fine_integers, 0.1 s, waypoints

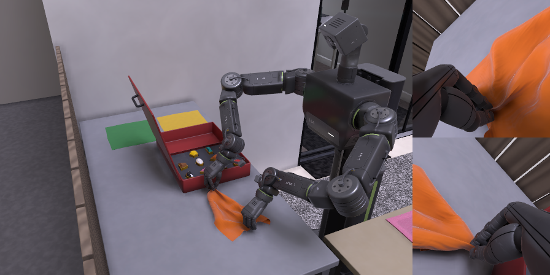R 541 -102 48, 1 0 -100, 100 10 1, 0, tips 11 31 106, 17 41 105, 4 44 106, -11 38 102, -23 40 92. L 487 107 13, 1 0 -100, -98 -21 -1, 0, tips 12 -29 105, 17 -39 104, 4 -39 105, -11 -38 102, -23 -40 92. Base. Camera 978 946 951, -31 -80 -51, -93 37 -2
54122,-10174,4754,21056,23164,119,0,1118,3054,10558,1706,4111,10513,368,4405,10599,-1071,3833,10223,-2319,3979,9164,48726,10666,1262,-24432,19719,-136,0,1249,-2872,10456,1727,-3924,10442,381,-3877,10471,-1063,-3826,10244,-2324,-3987,9153,0,0,0

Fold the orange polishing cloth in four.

54167,-10079,4847,21047,23128,239,0,1343,4600,10069,1662,3420,10238,390,3882,10346,-1069,3903,10219,-2333,4005,9162,48779,10774,1710,-24412,19707,-129,0,1335,-4030,10118,1690,-3505,10316,381,-3577,10371,-1062,-3819,10244,-2271,-4041,9124,-10,0,0
